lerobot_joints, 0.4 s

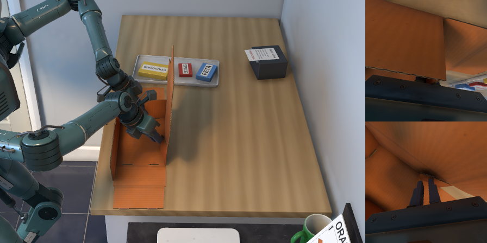R joints 104 29 -106 94 -102 55 20, 581 -58 75, 50 24 -83, 72 -65 24, 12. L joints 113 31 -123 109 -113 58 -92, 535 126 32, 54 1 -84, -1 100 0, 2. Torso joints 356. Base. Camera 627 -1321 1187, 2 77 -64, 100 0 3
{"right_j1.pos": 104.3, "right_j2.pos": 28.7, "right_j3.pos": -106.2, "right_j4.pos": 93.8, "right_j5.pos": -101.6, "right_j6.pos": 54.8, "right_j7.pos": 19.8, "right_grip.pos": 11, "left_j1.pos": 112.9, "left_j2.pos": 30.8, "left_j3.pos": -122.7, "left_j4.pos": 108.5, "left_j5.pos": -112.9, "left_j6.pos": 58.4, "left_j7.pos": -92.5, "left_grip.pos": 2, "t1.pos": 356.3, "forward.pos": 0.0, "left.pos": 0.0, "turn_left.pos": 0.0}

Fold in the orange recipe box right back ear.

{"right_j1.pos": 108.4, "right_j2.pos": 38.2, "right_j3.pos": -103.8, "right_j4.pos": 99.8, "right_j5.pos": -89.2, "right_j6.pos": 59.1, "right_j7.pos": 3.0, "right_grip.pos": 11, "left_j1.pos": 112.0, "left_j2.pos": 30.7, "left_j3.pos": -123.5, "left_j4.pos": 109.1, "left_j5.pos": -115.7, "left_j6.pos": 58.0, "left_j7.pos": -90.5, "left_grip.pos": 0, "t1.pos": 355.5, "forward.pos": 0.0, "left.pos": 0.1, "turn_left.pos": 0.0}
